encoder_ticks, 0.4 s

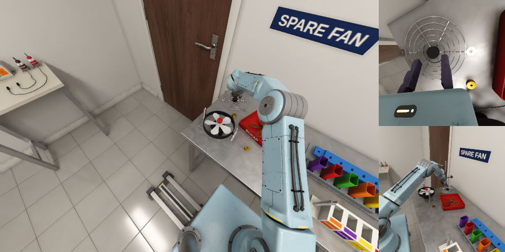R joints -33 61 18 60 -68 59 -115, 664 421 69, 50 -8 -86, -18 -98 -1, 42. Torso joints 485. Camera -7 232 661, 42 38 -83, 67 -74 0
1674,2745,2251,2731,1271,2717,739,42,485

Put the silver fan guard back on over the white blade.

1577,2749,2090,2810,1097,2597,1050,42,485
